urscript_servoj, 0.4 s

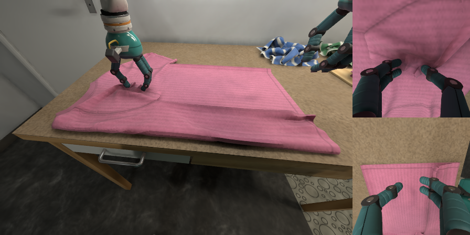R joints 74 64 -66 89 88 -86 -140, 502 -293 922, 0 0 -100, -100 -1 0, 35, tips 0 -27 145, 12 25 146, -12 25 147. L joints 106 39 -129 81 -60 44 135, 509 175 822, 1 1 -100, 1 100 1, 40, tips 0 29 145, 12 -28 147, -12 -28 147. Torso joints 487. Base. Head 6 49. Camera 186 8 1041, 66 7 -75, 10 -100 0
servoj([1.2954, 1.1198, -1.1488, 1.5565, 1.5279, -1.5020, -2.4439]) # right
rq_move(185) # right
set_thumb([0.000, -0.027, 0.145]) # right
set_index([0.012, 0.025, 0.146]) # right
set_middle([-0.012, 0.025, 0.147]) # right
servoj([1.8484, 0.6767, -2.2495, 1.4167, -1.0441, 0.7708, 2.3491]) # left
rq_move(174) # left
set_thumb([0.000, 0.029, 0.145]) # left
set_index([0.012, -0.028, 0.147]) # left
set_middle([-0.012, -0.028, 0.147]) # left
set_torso([0.487])
set_base([0.000, 0.000, 0.0000])
set_head([0.0997, 0.8508])

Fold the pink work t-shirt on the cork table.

rq_move(184) # right
set_thumb([0.000, -0.027, 0.146]) # right
set_index([0.012, 0.026, 0.147]) # right
set_middle([-0.012, 0.026, 0.147]) # right
servoj([1.8229, 0.6683, -2.2247, 1.3472, -1.0266, 0.7935, 2.3009]) # left
rq_move(173) # left
set_thumb([0.000, 0.030, 0.146]) # left
set_base([0.000, 0.000, 0.0003])
set_head([0.1007, 0.8510])
